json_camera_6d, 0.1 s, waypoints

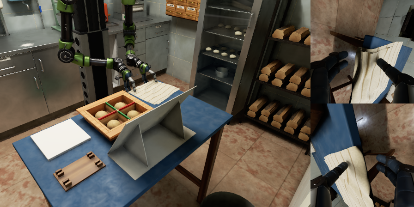R -159 -87 1481, 35 94 -1, -47 18 86, 62, tips 0 -40 146, 12 39 146, -12 39 146. L -24 -158 1601, 50 86 12, 65 -29 -70, 62, tips 0 40 145, 12 -39 147, -12 -39 147. Base. Camera 731, 3 -84 -54
{"right": {"position": [-0.159, -0.087, 1.481], "rotation": [-0.813, 0.293, -0.503, -0.468, 0.184, 0.864], "gripper": 0.062, "thumb": [0.000, -0.040, 0.146], "index": [0.012, 0.039, 0.146], "middle": [-0.012, 0.039, 0.146]}, "left": {"position": [-0.024, -0.158, 1.601], "rotation": [0.565, -0.428, 0.705, 0.653, -0.290, -0.699], "gripper": 0.062, "thumb": [0.000, 0.040, 0.145], "index": [0.012, -0.039, 0.147], "middle": [-0.012, -0.039, 0.147]}, "base": [0.000, 0.000, 0.000]}

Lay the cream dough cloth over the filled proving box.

{"right": {"position": [-0.147, -0.079, 1.471], "rotation": [-0.812, 0.289, -0.506, -0.470, 0.187, 0.862], "gripper": 0.063, "thumb": [0.000, -0.040, 0.146], "index": [0.012, 0.038, 0.146], "middle": [-0.012, 0.039, 0.146]}, "left": {"position": [-0.012, -0.151, 1.590], "rotation": [0.565, -0.430, 0.704, 0.659, -0.278, -0.699], "gripper": 0.061, "thumb": [0.000, 0.040, 0.145], "index": [0.012, -0.038, 0.146], "middle": [-0.012, -0.039, 0.147]}, "base": [0.000, 0.000, 0.000]}
